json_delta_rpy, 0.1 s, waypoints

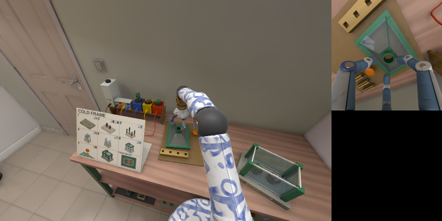R 591 223 125, -1 -1 -100, 86 51 -1, 54, tips 0 -35 147, 30 17 147, -30 18 147. Base. Camera 23 173 722, 74 19 -64, 25 -97 0

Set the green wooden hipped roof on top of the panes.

{"arm": {"position": {"x": 1.4, "y": 4.7, "z": -1.1}, "rotation": {"roll": 0.2, "pitch": -0.2, "yaw": 0.6}, "grip": 0.37, "thumb": {"thumb_x": 0.0, "thumb_y": -0.1, "thumb_z": 0.0}, "index": {"index_x": 0.5, "index_y": 0.1, "index_z": -0.1}, "middle": {"middle_x": 0.0, "middle_y": -0.5, "middle_z": -0.1}}, "base": {"forward": 0.0, "left": 0.9, "turn_left": 0.0}}
